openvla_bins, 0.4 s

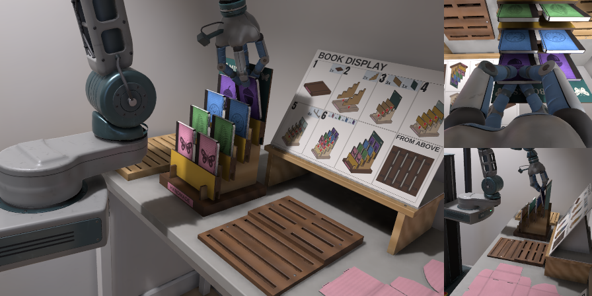R 59 -173 932, 20 81 56, 10 -58 81, 11, tips 0 -16 157, 16 0 157, 0 15 157, -15 0 156. Base. Camera 492, 8 -93 -36

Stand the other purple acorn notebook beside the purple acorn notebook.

127 134 130 128 128 128 0 128 128 128 128 128 127 128 128 128 128 128 128 128 128 128
